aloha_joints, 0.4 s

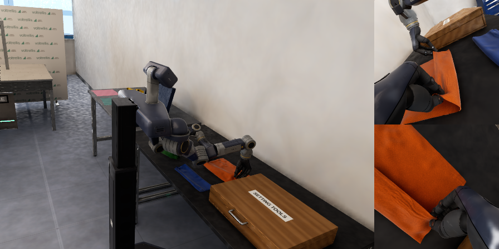R joints -29 59 47 56 -33 -99 -22, 556 -98 892, -54 -6 -84, 80 27 -54, 0, tips 15 39 124, 22 51 126, 5 48 125, -13 47 122, -27 49 109. L joints 38 34 -34 71 79 -92 -69, 496 149 885, -5 -42 -91, -29 88 -38, 0, tips 13 -40 125, 21 -48 125, 3 -49 126, -13 -47 122, -28 -49 110. Torso joints 597. Base. Camera -475 -1376 1799, 43 83 -35, 90 -43 8
[0.664, 0.594, -0.592, 1.238, 1.376, -1.611, -1.211, 0.00, 0.013, -0.040, 0.125, 0.021, -0.048, 0.125, 0.003, -0.049, 0.126, -0.013, -0.047, 0.122, -0.028, -0.049, 0.110, -0.511, 1.034, 0.820, 0.972, -0.575, -1.734, -0.389, 0.00, 0.015, 0.039, 0.124, 0.022, 0.051, 0.126, 0.005, 0.048, 0.125, -0.013, 0.047, 0.122, -0.027, 0.049, 0.109, 0.597, 0.000, 0.000, 0.000]

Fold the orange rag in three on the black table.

[0.654, 0.631, -0.613, 1.163, 1.407, -1.595, -1.209, 0.00, 0.017, -0.061, 0.116, 0.020, -0.038, 0.121, 0.005, -0.042, 0.122, -0.013, -0.047, 0.122, -0.028, -0.049, 0.110, -0.390, 1.137, 0.802, 0.650, -0.612, -1.691, -0.322, 0.00, 0.018, 0.061, 0.116, 0.020, 0.036, 0.119, 0.005, 0.042, 0.122, -0.013, 0.047, 0.122, -0.027, 0.049, 0.109, 0.597, 0.000, 0.000, 0.000]
